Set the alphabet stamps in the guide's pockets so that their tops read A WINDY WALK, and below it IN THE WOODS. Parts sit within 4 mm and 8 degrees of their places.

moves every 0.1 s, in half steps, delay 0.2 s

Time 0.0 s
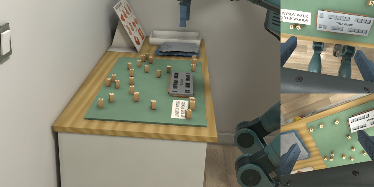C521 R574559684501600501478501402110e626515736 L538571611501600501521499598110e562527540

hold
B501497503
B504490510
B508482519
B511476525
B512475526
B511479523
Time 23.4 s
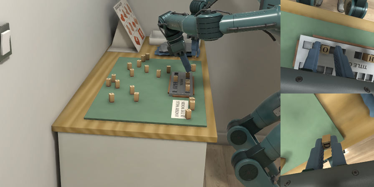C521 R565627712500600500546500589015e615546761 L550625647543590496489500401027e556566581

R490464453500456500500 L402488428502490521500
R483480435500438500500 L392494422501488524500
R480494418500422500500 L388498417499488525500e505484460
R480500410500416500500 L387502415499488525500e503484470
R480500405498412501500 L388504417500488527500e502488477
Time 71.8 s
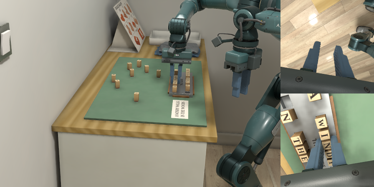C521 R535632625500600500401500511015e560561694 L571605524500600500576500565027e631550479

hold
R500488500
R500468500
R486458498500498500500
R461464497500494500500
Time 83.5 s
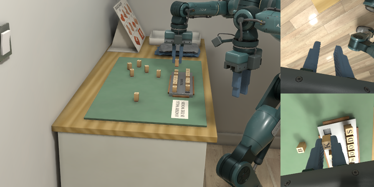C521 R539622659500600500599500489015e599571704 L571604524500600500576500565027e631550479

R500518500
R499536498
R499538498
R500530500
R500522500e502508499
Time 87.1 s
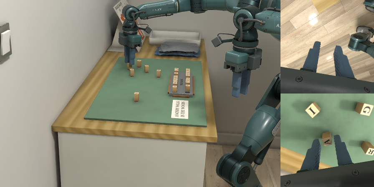C521 R490631679500600500558500419027e562564694 L571605524500600500576500565027e631550479

R500504500
hold
R500500500
R500496500
R500478500500500500496
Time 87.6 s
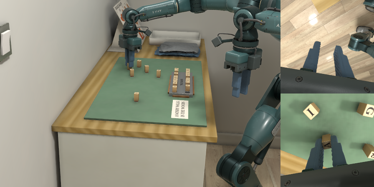C521 R490633679500600500558500419015e562564694 L571605524500600500576500565027e631550479

R504460498500498500500e509506505
R524452486500488500500e523514511
R548452474500476500500e537518517
R570456461500466500500e548516521
R585464451502460499500e553516521
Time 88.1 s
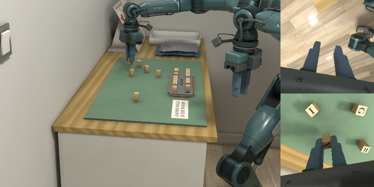C521 R493624676500600500563500423015e567566697 L571604524500600500576500565027e631550479

R592480446502454499500e554516518
R597496443499452498500e552514515
R601502442499452498500e554512514
R599504442499452498500e547508510
R588510448499456498500e537502506
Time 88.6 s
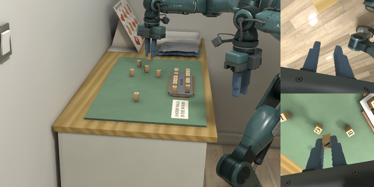C521 R517618662499600500589501454015e582571701 L571605524501600500576500565027e631550479

R575516454499464498500e529500506
R555520466499474498500e522502505
R536518478499482498500e515502504
R519512488499490498500e507502501
hold
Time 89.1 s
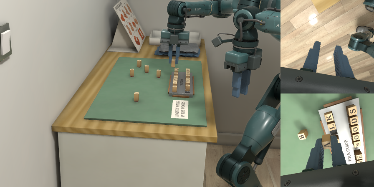C521 R537621650500600500599500486015e590571703 L571605524500600500576500565027e631550479

R500500500
hold
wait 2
R500518500
R497536499
R498538501
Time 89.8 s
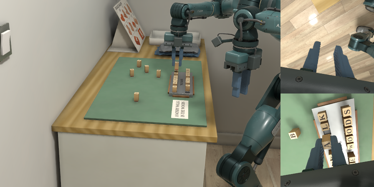C521 R538622649500600500599500489015e590571703 L571605524500600500576500565027e631550479

R500530500
R500522500
R500516500e499506498
R500510500
R500504500500500500512
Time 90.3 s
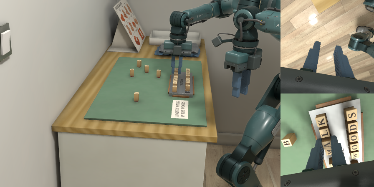C521 R538631649500600500599500489015e590571703 L571605524500600500576500565027e631550479

hold
hold
hold
R500496500
R500480500
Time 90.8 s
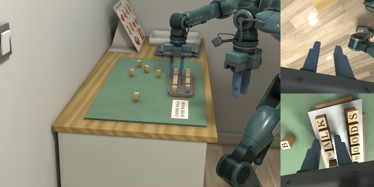C521 R538632649500600500599500489027e590571703 L571605524500600500576500565027e631550479

R496462504500496500500
R478460524500478500500e499498498
R454466547500458500500e498496501
R432476569500438500500e489488501
R417482585501422502500e479484499
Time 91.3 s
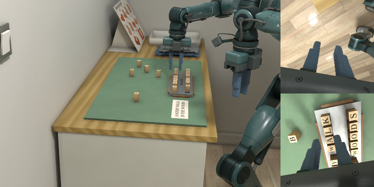C521 R534625653500600500600500501027e590570703 L571604524500600500576500565027e631550479

R410488593501414502500e470484497
R408496594501414502500e462486494
R413506590502420504500e454482492
R424514577502430504500e454488489
R443518557504446503500
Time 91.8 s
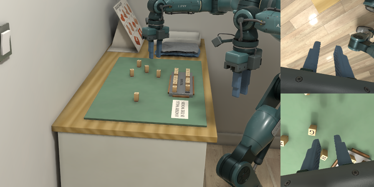C521 R514621675501600499578500562027e583567702 L571605524500600500576500565027e631550479

R461522539503462501500
R481516520501480502500
R492506506
hold
R500500500
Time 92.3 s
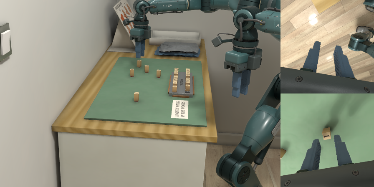C521 R501625689500600500544500590027e575564700 L571605524500600500576500565027e631550479

R500502500
R500516500500504500500
R499530498500506500500
R497532499
R498524501
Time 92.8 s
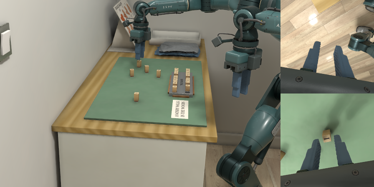C521 R501629689500600500546500589027e574565700 L571605524500600500576500565027e631550479

R500516500
R500508500500500500485
R500504500
hold
hold
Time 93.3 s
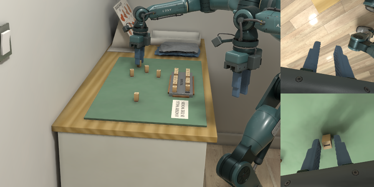C521 R500633689500600500546500589022e574564700 L571605524500600500576500565027e631550479

R500498500
R500480500e503504501
R503460496500498500496e505504502
R514452475500484500500e516500505
R530452447502466499500e519500506
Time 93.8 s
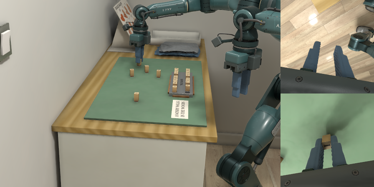C521 R500630689500600500546500589015e574565700 L571605524500600500576500565027e631550479

R543456421502448499500
R552462403500436500500
R560478390500428500500e505498502
R563494384499422498500e495502498
R562502382499422498500e482496495
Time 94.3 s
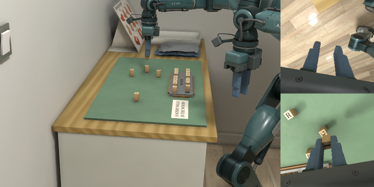C521 R512618666499600501496499600015e578564702 L571605524500600500576500565027e631550479

R564502381499422498500e466486490
R564500381499422498500e451488482
R564502381499422498500e435484472
R562502382500424500500e422480463
R564502381500424500500
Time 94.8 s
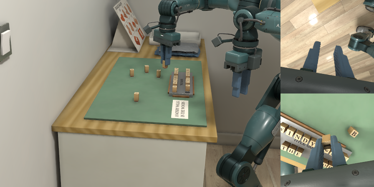C521 R527618637500600501435499576015e571562699 L571605524500600500576500565027e631550479

R558506391499430498500
R551514408499438498500
R537518430497454499500
R525520452497470499500
R513514476499486498500
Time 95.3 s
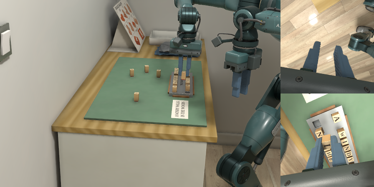C521 R542620609500600501402500521015e547555684 L571605524500600500576500565027e631550479

hold
R500500500500500500500
hold
R500502500
R498516501500498500500
R498534501
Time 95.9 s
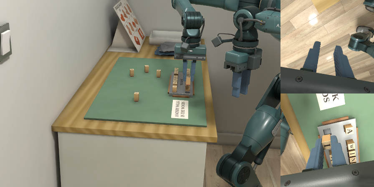C521 R544622604500600500401500512015e541554678 L571605524500600500576500565027e631550479

R497536499
R499530498
R500522500
R500516500
R499510498
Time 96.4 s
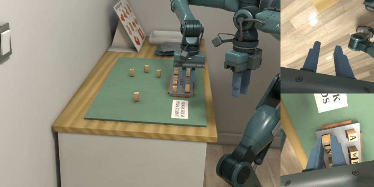C521 R544630604500600500401500511015e540555676 L571605524500600500576500565027e631550479

R499506498500500500512
hold
R500502500
hold
R501498502
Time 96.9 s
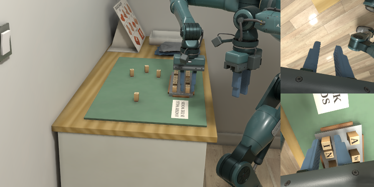C521 R544632604500600500401500511027e539555675 L571605524500600500576500565027e631550479

R501480502
R500458500
R500438500
R500422500
R501418502
R501424502
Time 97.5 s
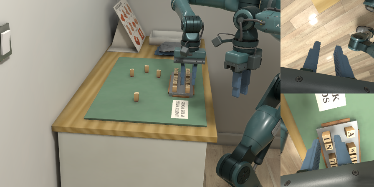C521 R544624604500600500401500511027e541554678 L571605524500600500576500565027e631550479

R500440500
R500458500
R500478500
hold
hold
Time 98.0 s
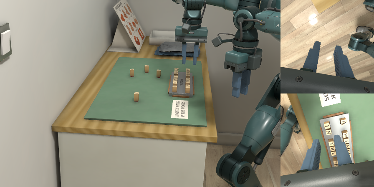C521 R544605604500600500401500511027e542552679 L571605524500600500576500565027e631550479

hold
hold
hold
hold
hold
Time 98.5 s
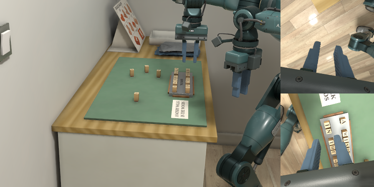C521 R544604604500600500401500511027e542552679 L571605524500600500576500565027e631550479

hold
hold
hold
hold
hold
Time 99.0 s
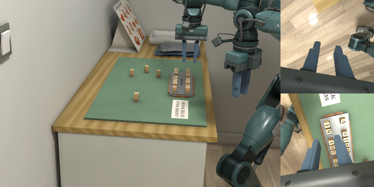C521 R544605604500600500401500511027e542552679 L571605524500600500576500565027e631550479

done
